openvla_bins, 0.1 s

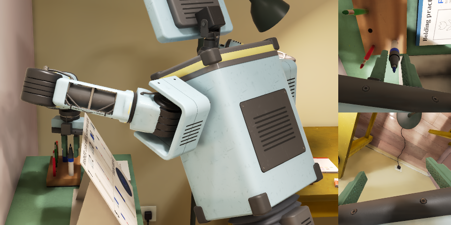R 146 -58 2262, -2 96 28, -66 20 -72, 110. L -326 134 1803, -3 96 28, 99 7 -14, 26. Base. Camera 762, 3 -96 -29

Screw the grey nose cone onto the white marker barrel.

128 128 128 128 128 128 255 128 128 128 130 89 117 60 128 128 128
